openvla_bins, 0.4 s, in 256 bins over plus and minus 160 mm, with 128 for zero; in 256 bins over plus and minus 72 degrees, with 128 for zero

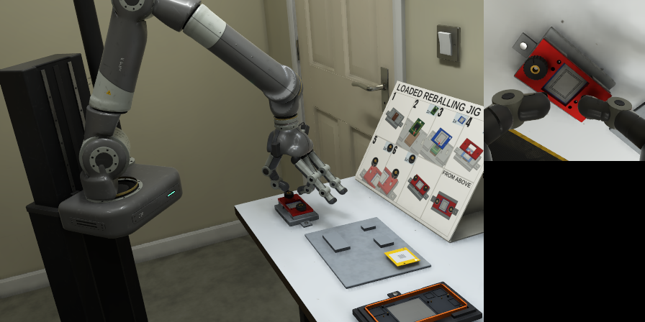R 133 78 1384, 13 93 35, 80 11 -59, 25, tips 0 -26 158, 30 123 159, 0 23 160, -30 125 157. Base. Camera 644, -13 -93 -35

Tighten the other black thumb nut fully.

125 125 136 118 53 99 42 128 128 128 128 128 128 128 128 128 128 128 128 128 128 128
